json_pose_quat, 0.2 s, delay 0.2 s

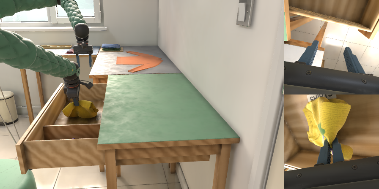R 610 -93 747, 0 40 -92, 1 -92 -40, 7. L 610 244 861, 0 0 -100, -100 -1 0, 60. Base. Camera 856 -1258 1220, 7 93 -35, 100 -7 0
{"right": {"position": [0.610, -0.093, 0.747], "rotation": [0.206, -0.979, -0.005, 0.001], "gripper": 0.007}, "left": {"position": [0.610, 0.244, 0.861], "rotation": [0.001, -0.710, 0.704, 0.000], "gripper": 0.060}, "base": [0.000, 0.000, 0.000]}

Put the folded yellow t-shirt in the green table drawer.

{"right": {"position": [0.610, -0.104, 0.742]}}
